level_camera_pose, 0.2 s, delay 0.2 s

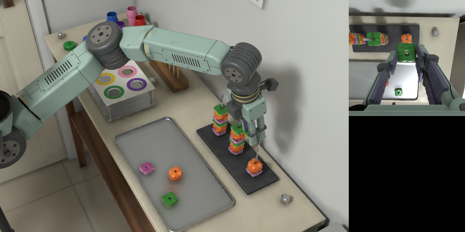R 189 842 800, 21 97 12, 48 0 -87, 34. Base. Camera 1049, 0 70 71, 100 1 0
R547711450521597512548500413034 B500500500

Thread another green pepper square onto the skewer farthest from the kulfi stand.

R551711452521597512548500412032
